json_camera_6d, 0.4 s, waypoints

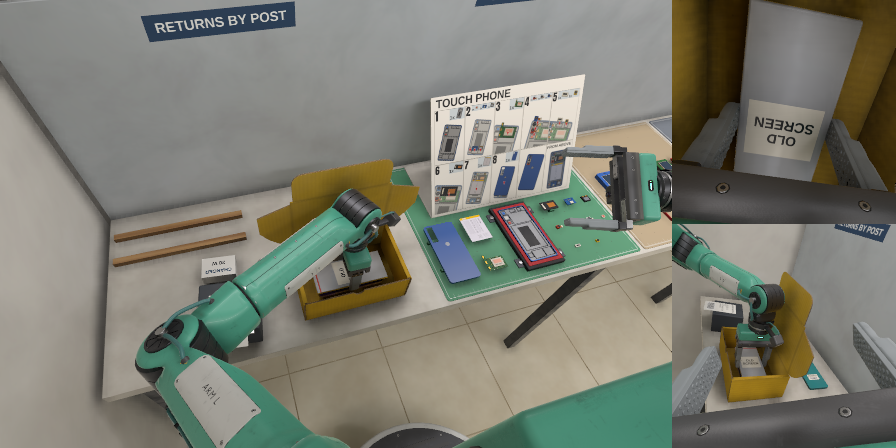R 394 -62 663, -100 -6 8, 7 -98 19, 110. L 29 103 902, -4 59 81, 28 78 -56, 72. Base. Camera 1642, 4 -59 -81
{"right": {"position": [0.394, -0.062, 0.663], "rotation": [-0.069, -0.190, -0.979, 0.070, -0.980, 0.185], "gripper": 0.110}, "left": {"position": [0.029, 0.103, 0.902], "rotation": [0.960, -0.200, 0.196, 0.277, 0.782, -0.558], "gripper": 0.072}, "base": [0.000, 0.000, 0.000]}

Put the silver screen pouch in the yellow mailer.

{"right": {"position": [0.394, -0.062, 0.663], "rotation": [-0.069, -0.189, -0.980, 0.070, -0.980, 0.184], "gripper": 0.110}, "left": {"position": [0.029, 0.107, 0.907], "rotation": [0.962, -0.198, 0.189, 0.272, 0.781, -0.563], "gripper": 0.070}, "base": [0.000, 0.000, 0.000]}
